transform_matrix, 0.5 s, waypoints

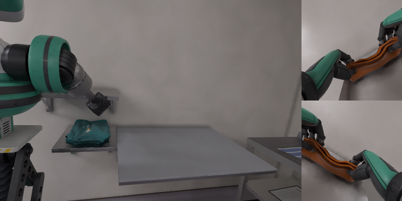R 656 -78 1214, 67 20 -71, 72 7 69, 6, tips 18 37 124, 24 57 126, 5 58 125, -13 52 122, -28 53 109. L 652 68 1215, 69 -21 -70, -70 7 -71, 5, tips 18 -39 123, 24 -59 126, 4 -59 126, -13 -53 122, -27 -54 109. Base. Camera -622 -394 1354, 95 -24 -19, -22 -97 9
right matrix: -0.191 0.717 0.670 0.656 0.977 0.073 0.201 -0.078 0.096 0.693 -0.715 1.214; gripper: 0.006; thumb: 0.018 0.037 0.124; index: 0.024 0.057 0.126; middle: 0.005 0.058 0.125; ring: -0.013 0.052 0.122; little: -0.028 0.053 0.109
left matrix: -0.194 -0.701 0.686 0.652 -0.976 0.069 -0.206 0.068 0.097 -0.710 -0.697 1.215; gripper: 0.005; thumb: 0.018 -0.039 0.123; index: 0.024 -0.059 0.126; middle: 0.004 -0.059 0.126; ring: -0.013 -0.053 0.122; little: -0.027 -0.054 0.109
base: 0.000 0.000 0.000

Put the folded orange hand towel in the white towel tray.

right matrix: -0.190 0.729 0.657 0.647 0.977 0.076 0.198 -0.079 0.095 0.680 -0.727 1.204; gripper: 0.000; thumb: 0.019 0.069 0.108; index: 0.020 0.039 0.117; middle: 0.005 0.049 0.121; ring: -0.012 0.052 0.122; little: -0.028 0.054 0.109
left matrix: -0.193 -0.712 0.676 0.644 -0.976 0.070 -0.204 0.068 0.098 -0.699 -0.708 1.205; gripper: 0.000; thumb: 0.019 -0.068 0.109; index: 0.020 -0.039 0.117; middle: 0.005 -0.050 0.121; ring: -0.013 -0.052 0.121; little: -0.027 -0.055 0.109
base: 0.000 0.000 -0.001
